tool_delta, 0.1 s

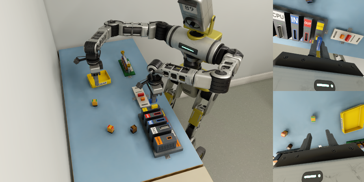R -222 861 1016, 0 100 0, -29 0 96, 48. L 87 887 893, 0 100 0, -29 0 96, 13. Base. Camera 1883, 0 68 73, 100 0 0

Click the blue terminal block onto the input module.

R500500500500500500500 L494442503501500500487 B500500500
